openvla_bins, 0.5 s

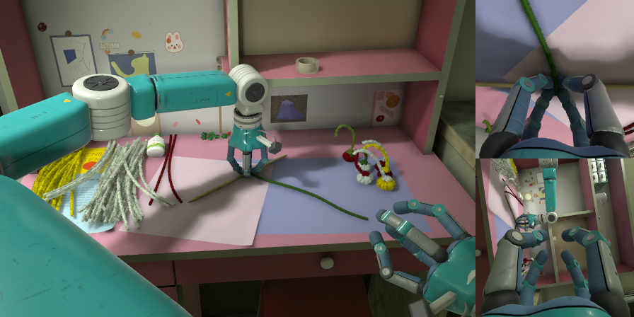R 185 80 555, -58 -49 65, 66 -75 2, 30, tips 0 -22 123, 22 0 123, 0 22 123, -21 0 123. L 23 27 1045, 1 81 58, -10 58 -81, 9, tips 0 14 122, 10 0 122, 0 -9 123, -12 0 123. Camera 582, -2 -85 -52

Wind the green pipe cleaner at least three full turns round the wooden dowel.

128 128 128 128 128 128 60 128 128 128 128 128 128 128 128 128 128 128 128 128 128 128 128 128 128 0 128 120 127 128 128 131 128 129 129 129 128 129
